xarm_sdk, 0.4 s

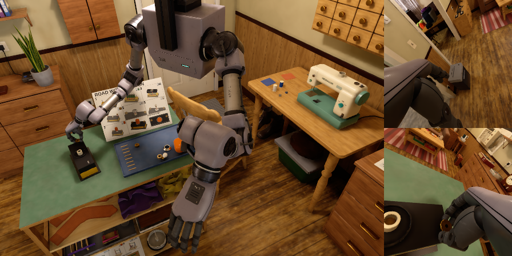R 370 -521 100, 0 1 -100, 55 -84 0, 18, tips 15 29 124, 22 63 125, 5 61 125, -12 43 56, -28 40 51. L 592 424 470, 0 0 -100, -100 0 0, 96, tips 15 12 123, 26 -105 124, 5 -106 125, -16 -106 122, -40 -102 103. Base. Camera 840 643 1050, -61 -46 -65, -57 82 -5
right.set_servo_cartesian([370.1, -520.6, 100.1, -179.7, -0.3, 33.2])
right.set_gripper_position(163)
right.move_thumb(14.7, 28.6, 124.1)
right.move_index(21.9, 63.0, 125.3)
right.move_middle(5.0, 61.0, 125.1)
right.move_ring(-11.8, 42.8, 55.8)
right.move_little(-27.7, 40.2, 50.9)
left.set_servo_cartesian([592.0, 424.4, 469.8, -180.0, 0.0, -90.0])
left.set_gripper_position(850)
left.move_thumb(15.0, 12.0, 123.1)
left.move_index(25.9, -105.4, 124.4)
left.move_middle(5.0, -106.2, 125.3)
left.move_ring(-16.1, -106.3, 121.7)
left.move_little(-39.7, -102.0, 103.2)
base.move(0.0, 0.0, 0.0)

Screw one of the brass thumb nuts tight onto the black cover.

right.set_servo_cartesian([370.8, -520.4, 99.9, -180.0, 0.1, -16.1])
right.set_gripper_position(29)
right.move_thumb(17.1, 49.3, 117.5)
right.move_index(20.9, 52.2, 122.0)
right.move_middle(5.0, 50.5, 120.6)
right.move_ring(-11.7, 42.9, 55.8)
right.move_little(-27.6, 40.3, 50.9)
left.set_servo_cartesian([592.2, 424.5, 470.0, -180.0, 0.0, -90.0])
